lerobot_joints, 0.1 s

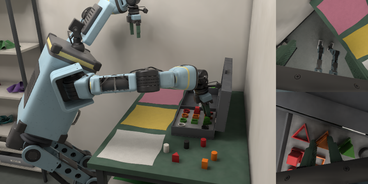R joints 133 39 -114 64 97 -66 31, 693 -363 63, 26 -4 -97, -12 -99 1, 24. L joints 169 27 -110 72 129 -106 44, 517 193 393, 1 0 -100, 0 -100 0, 110. Torso joints 343. Base. Camera -47 -1478 718, 30 88 -37, 94 -34 -5
{"right_j1.pos": 132.7, "right_j2.pos": 39.1, "right_j3.pos": -114.3, "right_j4.pos": 64.4, "right_j5.pos": 97.3, "right_j6.pos": -65.8, "right_j7.pos": 31.5, "right_grip.pos": 22, "left_j1.pos": 169.4, "left_j2.pos": 26.6, "left_j3.pos": -110.5, "left_j4.pos": 72.5, "left_j5.pos": 129.0, "left_j6.pos": -105.8, "left_j7.pos": 43.6, "left_grip.pos": 100, "t1.pos": 343.4, "forward.pos": 0.0, "left.pos": 0.0, "turn_left.pos": 0.0}

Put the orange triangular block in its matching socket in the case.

{"right_j1.pos": 132.6, "right_j2.pos": 39.0, "right_j3.pos": -114.3, "right_j4.pos": 64.3, "right_j5.pos": 97.3, "right_j6.pos": -65.8, "right_j7.pos": 31.4, "right_grip.pos": 32, "left_j1.pos": 169.4, "left_j2.pos": 26.6, "left_j3.pos": -110.5, "left_j4.pos": 72.4, "left_j5.pos": 129.0, "left_j6.pos": -105.8, "left_j7.pos": 43.6, "left_grip.pos": 100, "t1.pos": 343.3, "forward.pos": 0.0, "left.pos": 0.0, "turn_left.pos": 0.0}
